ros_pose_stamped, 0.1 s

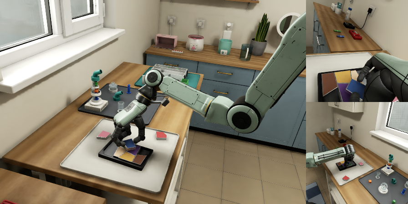R 537 184 860, -17 9 -98, 43 90 1, 18, tips 23 30 129, 23 80 131, 8 54 76, -13 51 68. Camera 12 751 1450, 53 -71 -46, -78 -63 6
pose: {position: {x: 0.5367, y: 0.1842, z: 0.8596}, orientation: {x: -0.217, y: -0.972, z: -0.024, w: 0.092}}
gripper: {position: 0.0176}
thumb: {thumb_x: 0.0228, thumb_y: 0.0304, thumb_z: 0.1292}
index: {index_x: 0.0228, index_y: 0.0804, index_z: 0.1312}
middle: {middle_x: 0.0081, middle_y: 0.0538, middle_z: 0.0761}
ring: {ring_x: -0.0135, ring_y: 0.0509, ring_z: 0.0676}

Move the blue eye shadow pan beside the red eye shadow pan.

pose: {position: {x: 0.5507, y: 0.1372, z: 0.8595}, orientation: {x: -0.102, y: -0.990, z: -0.010, w: 0.096}}
gripper: {position: 0.0025}
thumb: {thumb_x: 0.0227, thumb_y: 0.0381, thumb_z: 0.1260}
index: {index_x: 0.0242, index_y: 0.0713, index_z: 0.1278}
middle: {middle_x: 0.0081, middle_y: 0.0538, middle_z: 0.0760}
ring: {ring_x: -0.0134, ring_y: 0.0513, ring_z: 0.0669}
